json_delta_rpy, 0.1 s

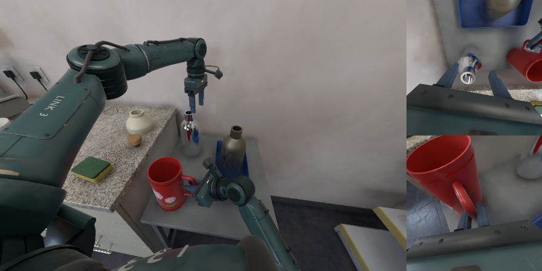R 365 159 100, 18 80 -58, 97 -22 -1, 13. L 615 217 295, 0 0 -100, -99 10 0, 69. Base. Head 18 38. Camera 111 27 555, 75 24 -62, 31 -95 0

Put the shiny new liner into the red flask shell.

{"right": {"grip": 0.00}, "left": {"position": {"x": 4.4, "y": 13.6, "z": -2.4}, "rotation": {"roll": 0.2, "pitch": 0.1, "yaw": 0.1}}}
